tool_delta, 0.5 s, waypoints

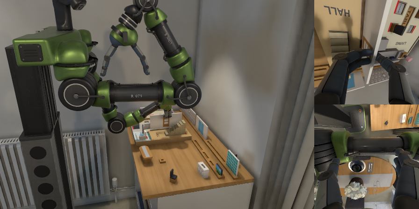R -107 196 794, 0 100 0, 97 0 23, 126, tips 0 -75 146, 12 74 147, -12 74 147. L 69 658 1423, 3 94 33, -24 -31 92, 1, tips 0 22 147, 12 3 136, -12 3 136. Base. Camera 1636, 0 37 93, 100 -1 0

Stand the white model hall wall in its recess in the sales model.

R499500500500500500500 L500495505501501499499t500487496i500508495m500508495 B500500500
